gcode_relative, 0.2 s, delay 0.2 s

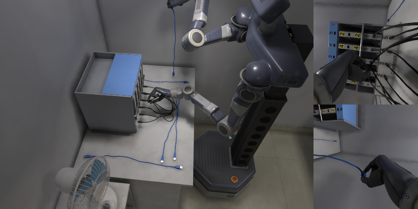R 464 -391 524, 36 -66 -66, 89 46 2, 2, tips 15 34 124, 16 59 126, 7 44 66, -10 42 60, -21 41 54. L 553 9 129, 71 45 -54, -69 58 -43, 0, tips 15 -37 124, 16 -58 125, 7 -45 63, -10 -43 56, -22 -42 51. Base. Camera 391 948 1234, 8 -63 -77, -99 -11 -2

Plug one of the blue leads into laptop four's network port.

T1 G91 G1 X0.0 Y0.0 Z0.0 A0.0 B0.0 C0.0 S0.0
T2 G91 G1 X0.0 Y0.0 Z0.0 A0.0 B0.0 C0.0 S0.0
